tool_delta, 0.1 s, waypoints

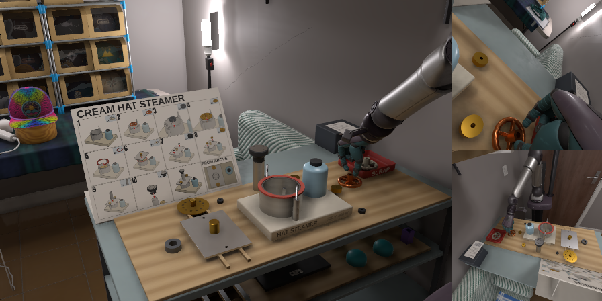R 345 533 1065, 12 99 7, -44 -1 90, 11, tips 15 28 125, 15 66 126, 6 43 74, -10 40 66, -21 39 59. Base. Camera 586, -1 40 92, 100 2 0

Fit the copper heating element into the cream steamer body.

R503499516500500500501t500501500i501500500m500500500r500501499l500500500 B501500500
